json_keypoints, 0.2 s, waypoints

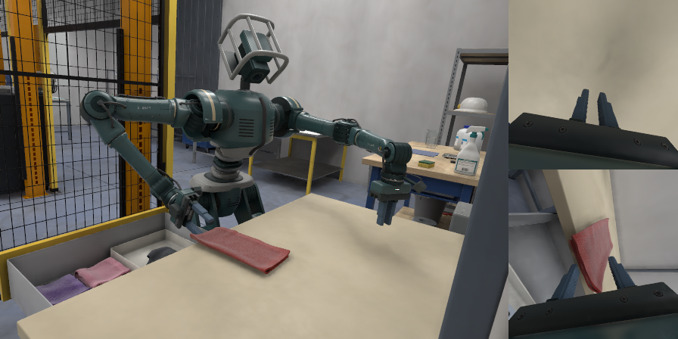R 309 -341 179, 92 20 -33, 33 7 94, 55. L 623 89 224, -1 0 -100, -35 -94 0, 18. Base. Camera 1024 -820 568, -72 65 -24, 66 75 8
{"right": {"points": [198.9, -364.5, 218.8, 297.4, -343.4, 143.6, 321.6, -337.9, 213.9]}, "left": {"points": [623.7, 88.5, 343.7, 616.2, 71.2, 223.7, 629.6, 106.7, 223.7]}, "base": [0.0, 0.0, 0.000]}

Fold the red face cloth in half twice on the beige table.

{"right": {"points": [199.5, -364.5, 217.2, 303.4, -342.2, 157.6, 316.9, -339.2, 196.8]}, "left": {"points": [623.9, 88.5, 343.6, 616.4, 71.1, 223.6, 629.8, 106.6, 223.6]}, "base": [0.2, -0.1, 0.000]}
